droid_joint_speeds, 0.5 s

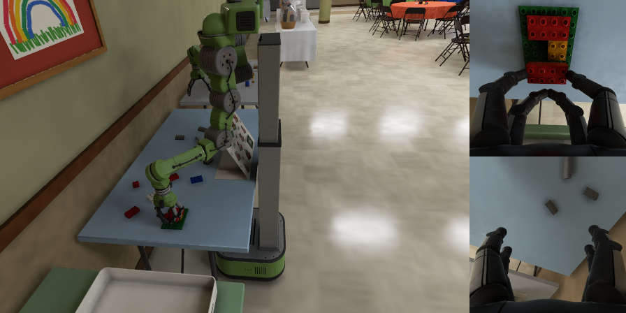R joints 46 -20 80 53 118 150 47, 360 -486 1043, 0 0 -100, 90 43 0, 126, tips 18 -74 147, 18 74 147, -18 74 147, -18 -74 147. L joints 50 -7 14 86 143 114 94, 301 460 816, 0 0 -100, -100 -3 0, 57, tips 18 35 146, 18 -38 147, -18 -5 146, -18 5 146. Torso joints 831. Base. Camera -131 1283 1680, 13 -83 -54, -99 -12 -6

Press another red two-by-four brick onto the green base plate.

[0.00, 0.00, 0.00, 0.00, 0.00, 0.00, 0.00, 0.00, 0.000, 0.000, 0.000, 0.000, 0.000, 0.000, 0.000, 0.000, 0.000, 0.000, 0.000, 0.000, 0.00, 0.04, -0.07, -0.07, 0.08, -0.15, 0.08, 0.67, 0.000, 0.000, 0.000, 0.000, 0.000, 0.000, 0.000, 0.000, 0.000, 0.000, 0.000, 0.000, 0.000, 0.000, 0.000, 0.000]
